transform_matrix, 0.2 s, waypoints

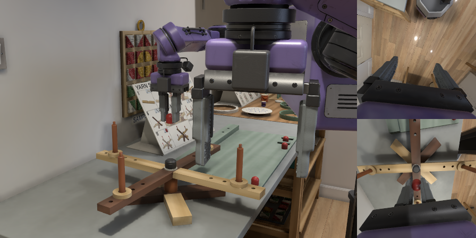R 431 -118 244, -1 -1 -100, -95 31 1, 23. L 261 500 354, 0 1 -100, -98 21 0, 94. Base. Camera 295 887 490, 11 -96 -24, -99 -11 0
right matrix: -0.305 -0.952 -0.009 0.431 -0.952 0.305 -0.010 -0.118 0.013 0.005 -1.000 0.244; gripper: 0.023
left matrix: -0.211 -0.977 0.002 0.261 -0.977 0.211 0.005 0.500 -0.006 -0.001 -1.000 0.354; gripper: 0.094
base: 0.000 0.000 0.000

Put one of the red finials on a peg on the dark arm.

right matrix: -0.152 -0.988 -0.002 0.466 -0.988 0.152 -0.004 -0.041 0.004 0.002 -1.000 0.243; gripper: 0.000
left matrix: -0.211 -0.977 0.001 0.261 -0.977 0.211 0.004 0.500 -0.004 -0.001 -1.000 0.354
